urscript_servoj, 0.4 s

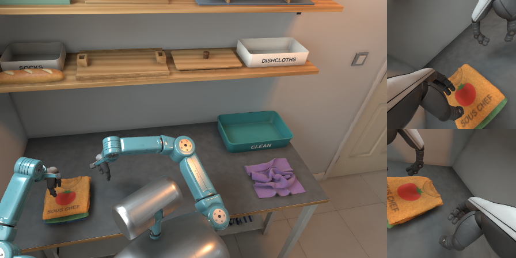R joints 138 11 -86 82 89 -91 74, 589 13 966, -16 6 -98, 99 -1 -16, 42, tips 15 19 124, 21 75 125, 4 75 125. L joints 129 43 -77 85 95 -88 20, 624 209 965, -18 1 -98, -89 43 17, 41, tips 15 -19 124, 21 -75 125, 4 -75 125. Torso joints 81. Base. Camera -271 249 1950, 59 -49 -64, -59 -81 7
servoj([2.4086, 0.1835, -1.5092, 1.4360, 1.5514, -1.5873, 1.2956]) # right
rq_move(145) # right
set_thumb([0.015, 0.019, 0.124]) # right
set_index([0.021, 0.075, 0.125]) # right
set_middle([0.004, 0.075, 0.125]) # right
servoj([2.2490, 0.7507, -1.3472, 1.4840, 1.6643, -1.5409, 0.3555]) # left
rq_move(146) # left
set_thumb([0.015, -0.019, 0.124]) # left
set_index([0.021, -0.075, 0.125]) # left
set_middle([0.004, -0.075, 0.125]) # left
set_torso([0.081])
set_base([0.000, 0.000, 0.0000])

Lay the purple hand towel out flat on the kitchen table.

servoj([2.3962, 0.3913, -1.4563, 1.5767, 1.5886, -1.6170, 1.1615]) # right
rq_move(144) # right
set_thumb([0.015, 0.018, 0.124]) # right
servoj([2.2968, 0.7007, -1.3548, 1.5986, 1.6323, -1.5903, 0.6490]) # left
rq_move(145) # left
set_index([0.021, -0.074, 0.125]) # left
set_base([0.000, 0.000, -0.0001])
